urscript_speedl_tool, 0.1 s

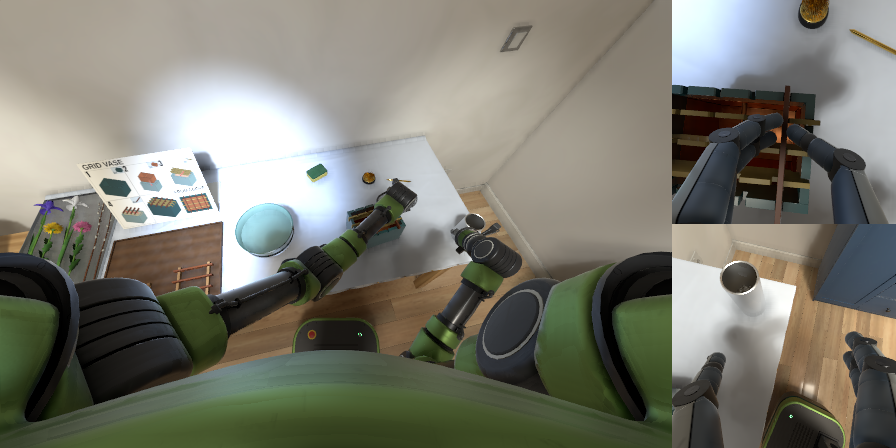R 445 692 285, 49 85 19, 50 -9 -86, 126, tips 0 -75 146, 12 74 147, -12 74 147. L 216 771 497, -20 91 35, 94 8 32, 7, tips 0 12 144, 12 -10 146, -12 -15 147. Base. Camera 909, 0 88 48, 100 0 0

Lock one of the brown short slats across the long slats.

speedl(in_tool([0.000, 0.000, 0.000, 0.00, 0.00, 0.00]), a=5) # right
rq_move(0) # right
set_thumb([0.000, 0.000, 0.000]) # right
set_index([0.000, 0.000, 0.000]) # right
set_middle([0.000, 0.000, 0.000]) # right
speedl(in_tool([0.000, 0.000, 0.000, 0.00, 0.00, 0.00]), a=5) # left
rq_move(212) # left
set_thumb([0.000, 0.020, -0.004]) # left
set_index([0.000, 0.019, 0.002]) # left
set_middle([0.000, 0.000, 0.000]) # left
set_base([0.000, 0.000, 0.00])
